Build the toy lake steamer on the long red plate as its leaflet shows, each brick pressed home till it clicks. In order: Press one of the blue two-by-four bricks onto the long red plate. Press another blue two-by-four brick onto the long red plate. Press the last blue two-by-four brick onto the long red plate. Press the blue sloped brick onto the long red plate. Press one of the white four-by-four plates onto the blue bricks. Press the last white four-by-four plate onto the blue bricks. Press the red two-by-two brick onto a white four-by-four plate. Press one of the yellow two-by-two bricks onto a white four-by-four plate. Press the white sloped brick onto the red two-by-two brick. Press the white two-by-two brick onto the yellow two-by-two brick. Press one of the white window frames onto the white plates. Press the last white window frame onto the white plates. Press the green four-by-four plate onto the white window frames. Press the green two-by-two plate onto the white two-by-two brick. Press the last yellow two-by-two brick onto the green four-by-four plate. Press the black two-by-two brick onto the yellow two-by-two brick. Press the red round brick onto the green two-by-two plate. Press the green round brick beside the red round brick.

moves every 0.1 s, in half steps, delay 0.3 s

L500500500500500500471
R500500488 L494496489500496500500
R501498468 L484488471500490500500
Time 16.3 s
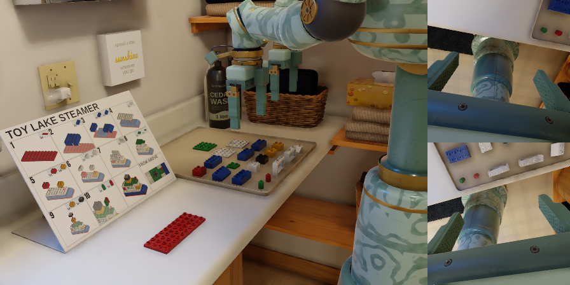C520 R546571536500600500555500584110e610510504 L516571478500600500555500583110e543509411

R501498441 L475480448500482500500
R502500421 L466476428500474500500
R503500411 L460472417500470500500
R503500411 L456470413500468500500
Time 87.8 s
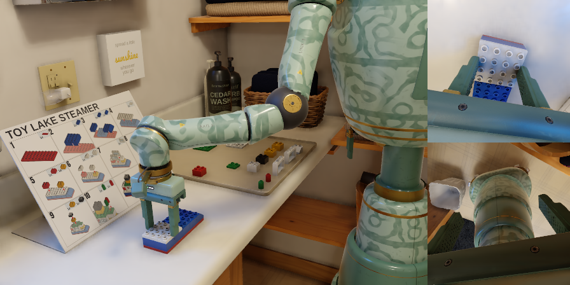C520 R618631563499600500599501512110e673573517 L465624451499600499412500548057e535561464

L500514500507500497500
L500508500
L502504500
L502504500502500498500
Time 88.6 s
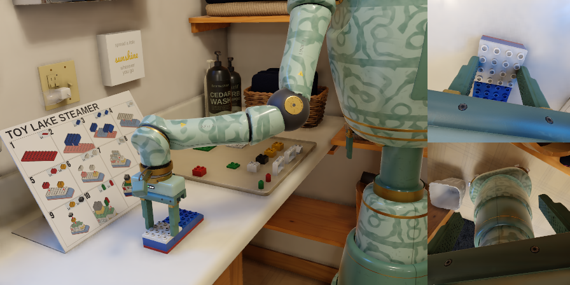C520 R618631563499600500599501512110e673573517 L465624451500600500412500548057e536561464

hold
hold
L501490504
L504472513
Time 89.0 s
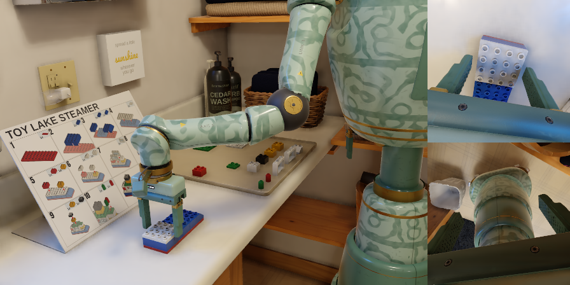C520 R617631563499600500599501512110e673573517 L465624451500600500412501548075e535561464

L511466536502506500500
L522474568500518500500
L531486594500528500500
L535494606500532500500e537526540
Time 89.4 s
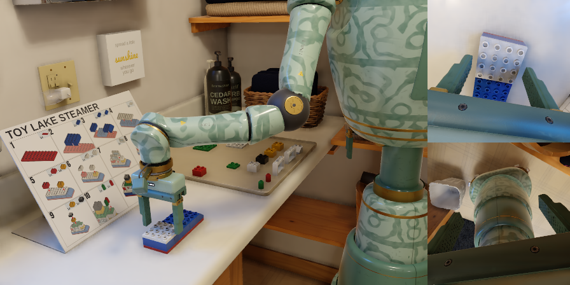C520 R617631563499600500599501512110e673573517 L465620453500600500413500549075e538562465

L535498608500532498500
L535498606500532498500
L535498606502532500500
L536498609502534500500
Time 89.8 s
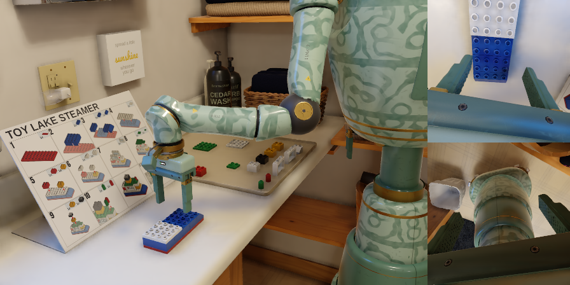C520 R618631563499600500599500512110e673573517 L472617473500600500424500565075e545567473

L535498608500534498500
L535498606500532498500
L535498606500532498500
L535498606502532500500
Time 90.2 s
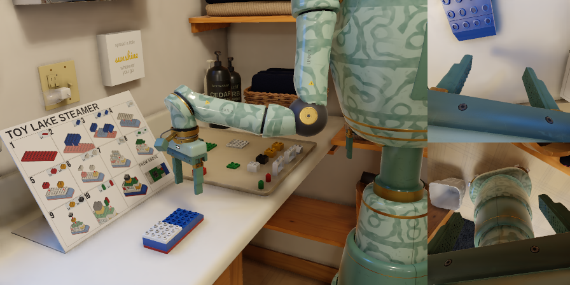C520 R618631563499600500599501512110e673573517 L479617493499600500440500580075e550569478

L535498606502532500500
L535498604500532500500
L535498604500532498500
L533498606502532498500
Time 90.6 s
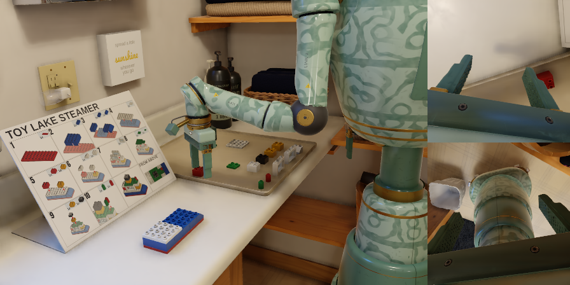C520 R618631563499600500599501512110e673573517 L487616519500600500464500593075e552572489

L533498606502534500500
L535498604500532500500e487498547
L535496604500532500500
L535496604502532500500
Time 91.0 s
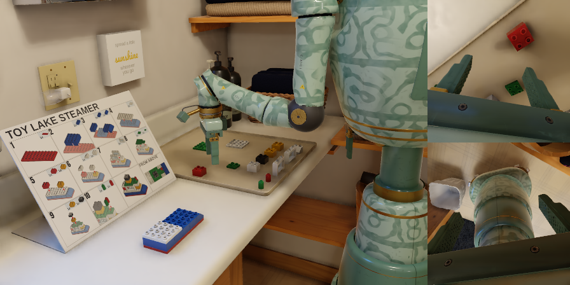C520 R618631563499600500599501512110e673573517 L495616542500600500488500599075e552573500

L535496604502532500500
L533496604500532500500
L535496606500532500500
L535498606502532498500e475482561
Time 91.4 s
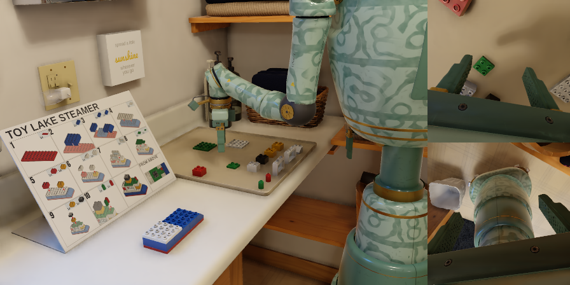C520 R618631563499600500599501512110e673572517 L502616562500600500509500600075e549572509

L534498600502532498500e473478559
L531498592502528500500e477476559
L525504575502520500500
L517512551502512500500
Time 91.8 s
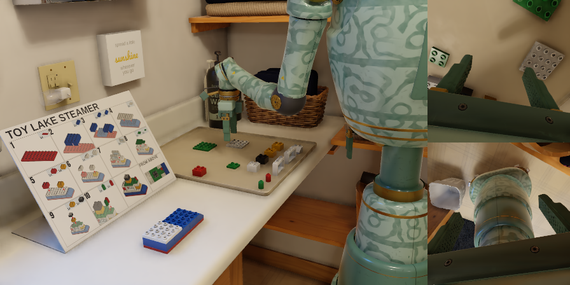C520 R618631563499600500599501512110e673573517 L510616587500600499536501593075e544567526

L510512530
hold
hold
hold
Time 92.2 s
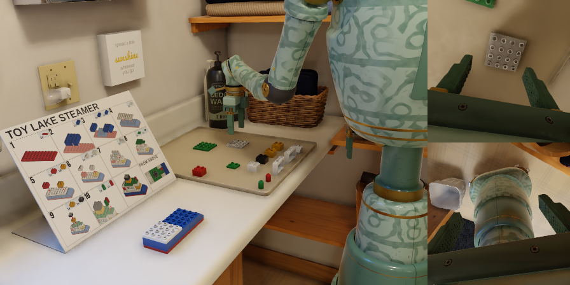C520 R618631563499600500599501512110e673573517 L515617602500600499548501588075e541563535

hold
hold
hold
hold
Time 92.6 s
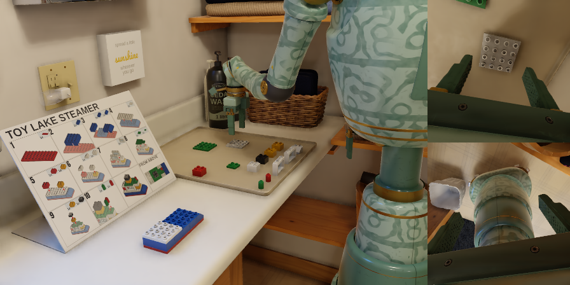C520 R618631563499600500599501512110e673573517 L515618602500600500548500588075e541563535

hold
L500520498
L500540498
L500546498
L500538500
L500526500
L500516500
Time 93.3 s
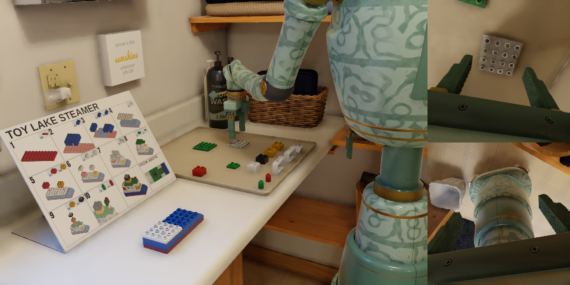C520 R618631563499600500599501512110e673573517 L515623602500600500548500588075e540563534

hold
hold
hold
L500500498500500498460
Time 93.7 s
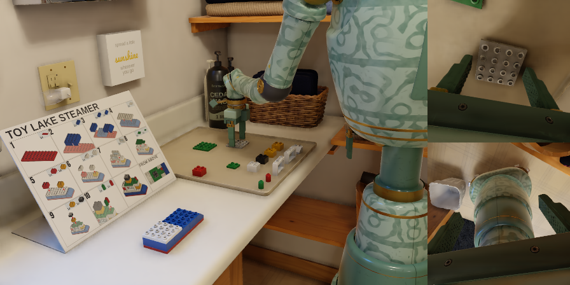C520 R618631563499600500599501512110e673573517 L515629602500600500548500588075e539563535

L500500498500500498460
L500500500500500500460
L500500500500500500490
L499490496500500500490
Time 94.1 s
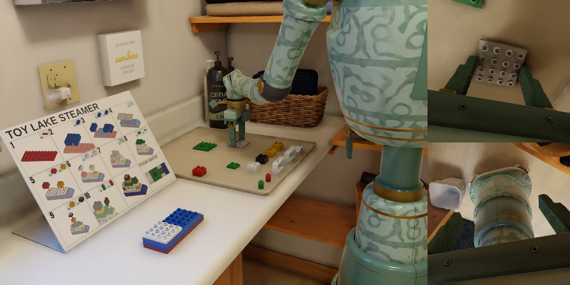C520 R618631563499600500599501512110e673573517 L515629602501600500548500588057e539563534

L498472488500500500490
L489464464500506500500
L478472430500520500500
L470484405500530500500
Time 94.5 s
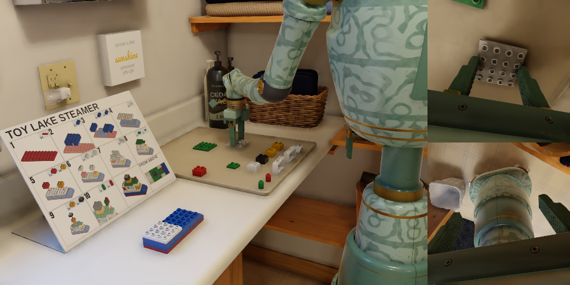C520 R618631563499600500599501512110e673573517 L515627601500600500548500588056e539563534

L467490394498534500500e482522404
L467494392498536500500e478514402
L467496392498536500500e478506400
L467496392498536500500
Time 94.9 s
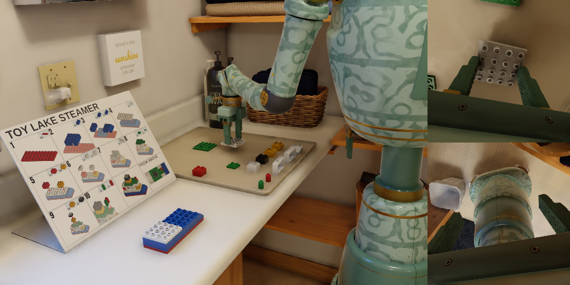C520 R618631563499600500599501512110e673573517 L509622583500600501564499577056e538569516

L468496390498538500500
L465496392500536500500
L467496392500536500500
L467496392498536500500
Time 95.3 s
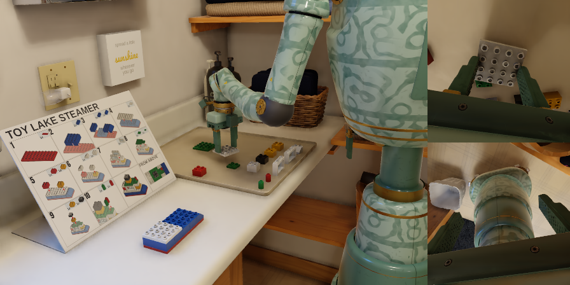C520 R618631563499600500599501512110e673573517 L503621563500600500580500560056e534570500

L467496394498536500500
L467494394500536500500
L469494394500534500500e504458416
L469496394500534502500e509458425
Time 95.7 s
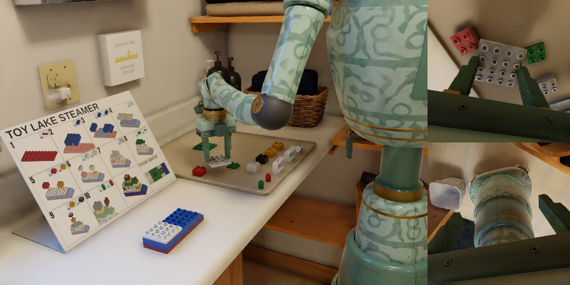C520 R618631563499600500599501512110e673573517 L496620540500600500594500535056e529564478

L469496394500536502500e511456429
L467496392500536500500e512454435
L467496392498536500500e512454443
L467496394498536502500e514456449
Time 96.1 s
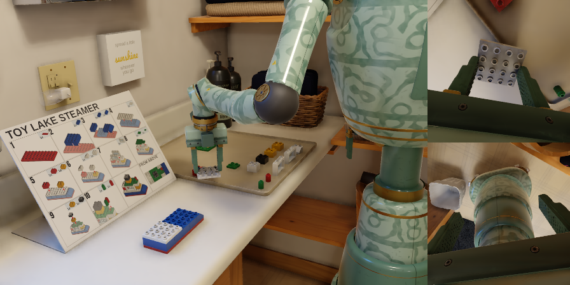C520 R618631563499600500599501512110e673572517 L489619517500600500600500509056e529555459

L469494394500536502500e515460456
L469494394500536500500e525476467
L467496394500536500500e531492482
L470500401498532502500e531506496
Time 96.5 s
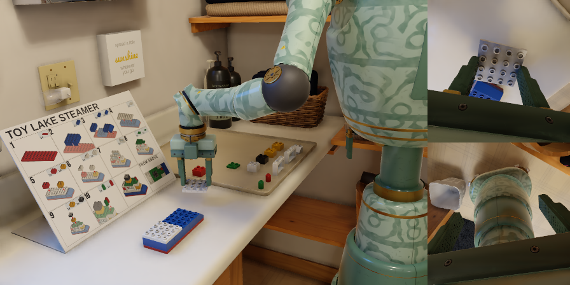C520 R618631563499600500599501512110e673573517 L481618491500600500598500479056e532543444

L476502414498528502500e520506499
L483508435498522500500e506502499
L489518462
L494518485
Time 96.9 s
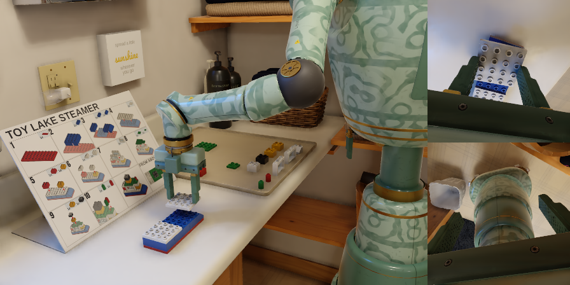C520 R618631563499600500599501512110e673572517 L474617469500600500590500456056e538542442

L498508498500500502500
L500500500
hold
hold
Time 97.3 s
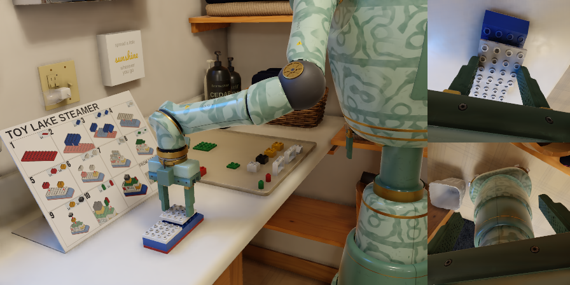C520 R617631563499600500599501512110e673573517 L473620464500600500588499452056e538543442

L500506502
L500510502
L500508502
L500506500
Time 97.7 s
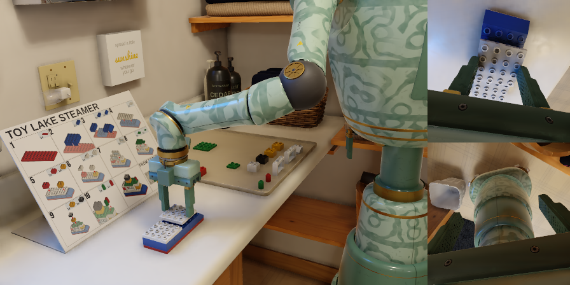C520 R618631563499600500599501512110e673573517 L473621464500600500588500452056e538543442

L500506500
L500504500
L500506500498500500500
L500510500
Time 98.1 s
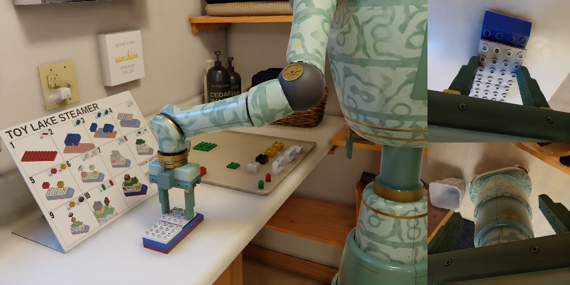C520 R618631563499600500599501512110e673573517 L472622464500600500588500452056e538544443

L500516500496500501500
L500522500493500503500
L500526500493500505500
L500528502493500503500
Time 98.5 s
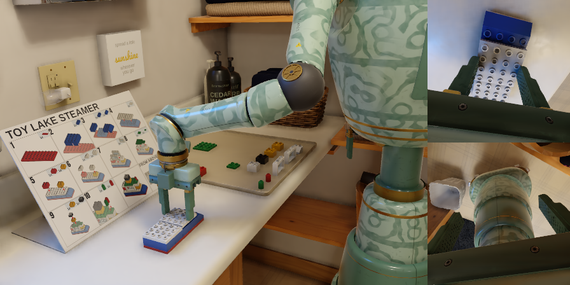C520 R618631563499600500599501512110e673572517 L472622464500600499588499452056e537544443

L500528502
hold
L500528500507500497500
L500528500511500494500
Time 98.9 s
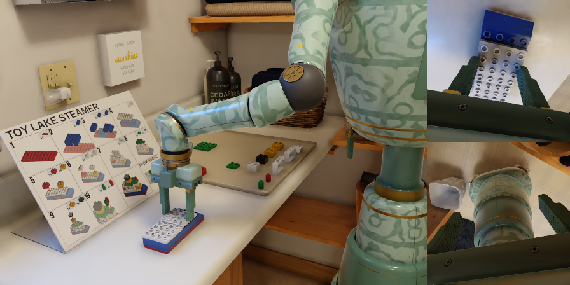C520 R618631563499600500599501512110e673572517 L472623464497600493588500452057e538545444

L500528500513500492500
L500528500513500492500
L500528500509500495500
L500524500
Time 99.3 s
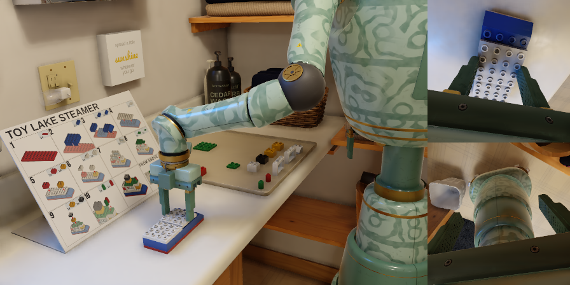C520 R618631563499600500599501512110e673573517 L472623464499600498588500452057e537545444

L500518500498500502500
L500512502493500503500
L500506500
L500502500
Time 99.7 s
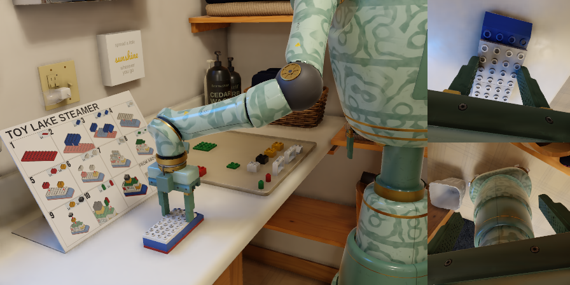C520 R618631563499600500599501512110e673573517 L472623464501600502588500452056e536544444

L500500500
hold
hold
L500504500
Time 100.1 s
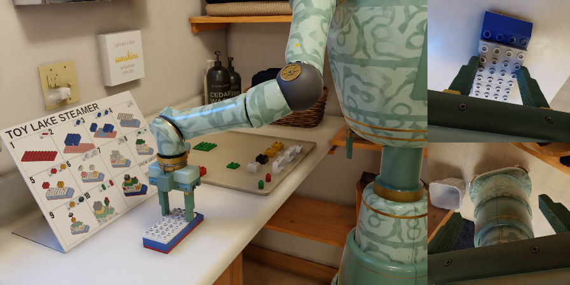C520 R618631563499600500599501512110e673573517 L472623464501600500588500452057e537544443

L500506500498500502500
L502512500493500503500
L502516500491500505500
L502522500491500505500
L502524500493500503500
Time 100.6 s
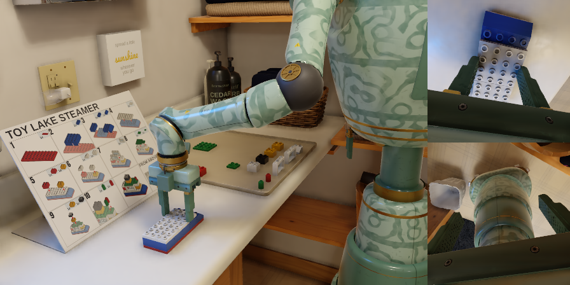C520 R618631563499600500599501512110e673573517 L472623464500600499588500452056e537544443

L502524500496500501500
hold
L502524500503500496500
L502526500507500495500
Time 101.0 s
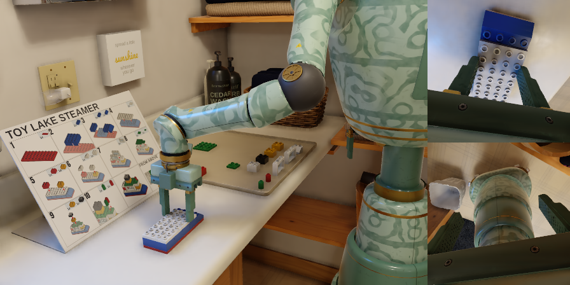C520 R618631563499600500599501512110e673572517 L472624464497600495588500452057e537545444

L500526500511500492500
L500526500514500490500
L500526500511500494500
L500524500505500497500
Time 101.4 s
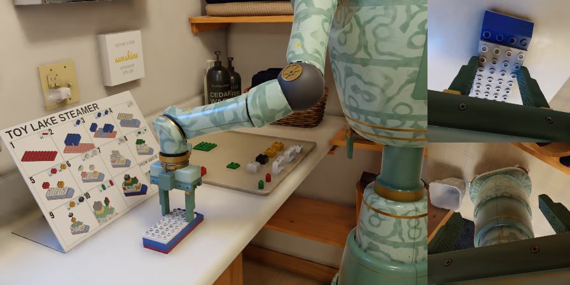C520 R618631563499600500599501512110e673573517 L472624464499600497588500452057e537544444

L500518500500500500500
L500512500496500501500
L500506500496500501500
L500502500
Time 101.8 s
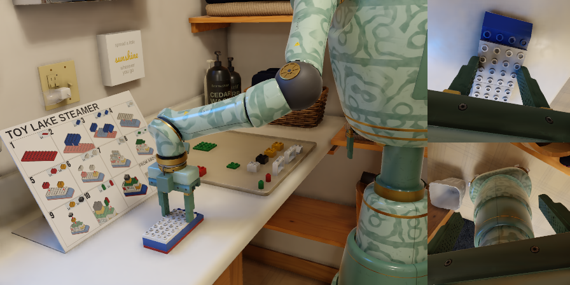C520 R618631563499600500599501512110e673573517 L472624464501600502588500452057e536544443

hold
hold
L500502500498500500511
hold
L500500500
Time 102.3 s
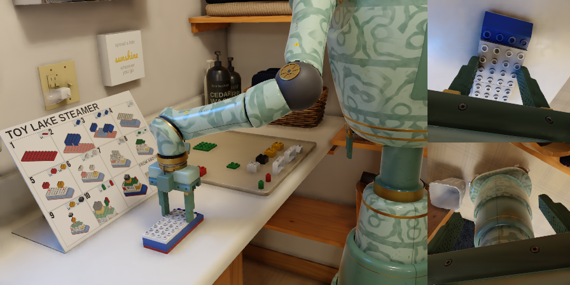C520 R618631563499600500599501512110e673573517 L472624464501600500588500452057e536544443

L501480508e507498497
L503466519500498500500
L507470535500484500500
L507482550500472500500
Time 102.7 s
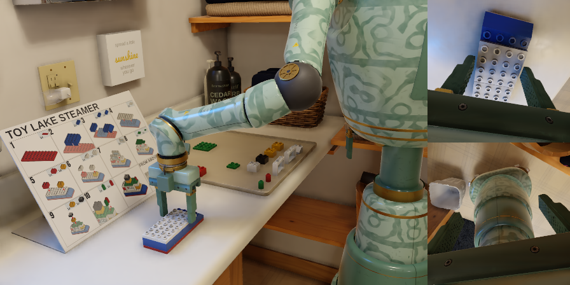C520 R617631563499600500599501512110e673573517 L472623465501600499588499452068e537544443

L508490558500466500500
L507492560500462500500
L509494562500462500500
L507496562502462500500e492524525
